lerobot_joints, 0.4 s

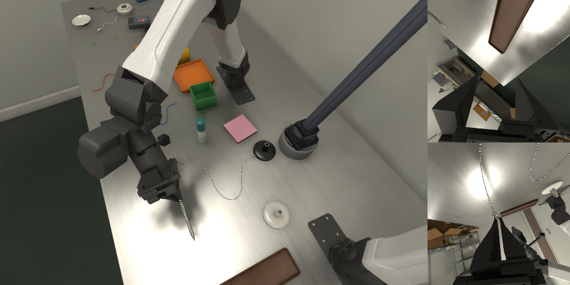R joints 37 27 86 43 50 -41, 366 42 81, -14 70 -70, -98 -2 18, 7. L joints -28 -13 126 46 56 -2, 320 334 103, 52 -35 -78, -19 84 -50, 75. Camera 335 197 563, -18 -46 -87, -93 37 -1
{"right_j1.pos": 37.1, "right_j2.pos": 27.3, "right_j3.pos": 86.0, "right_j4.pos": 42.6, "right_j5.pos": 49.8, "right_j6.pos": -41.0, "right_grip.pos": 9, "left_j1.pos": -28.2, "left_j2.pos": -13.0, "left_j3.pos": 126.1, "left_j4.pos": 46.1, "left_j5.pos": 56.4, "left_j6.pos": -2.1, "left_grip.pos": 100}

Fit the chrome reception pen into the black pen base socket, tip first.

{"right_j1.pos": 37.2, "right_j2.pos": 27.3, "right_j3.pos": 80.7, "right_j4.pos": 53.6, "right_j5.pos": 48.9, "right_j6.pos": -27.9, "right_grip.pos": 0, "left_j1.pos": -28.2, "left_j2.pos": -13.0, "left_j3.pos": 126.1, "left_j4.pos": 46.1, "left_j5.pos": 56.4, "left_j6.pos": -2.1, "left_grip.pos": 100}
